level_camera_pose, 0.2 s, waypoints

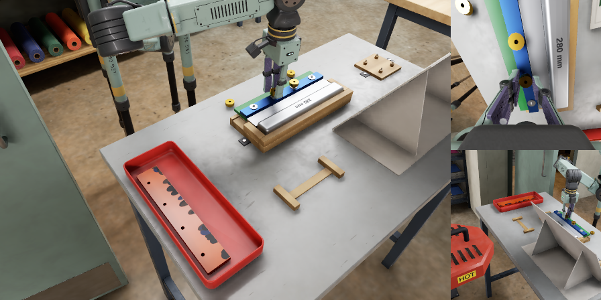R 121 529 718, 0 100 0, 42 0 -91, 24. Base. Camera 603, -1 73 69, 100 1 0
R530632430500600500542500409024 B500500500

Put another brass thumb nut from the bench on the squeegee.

R531633430500600500542500409015
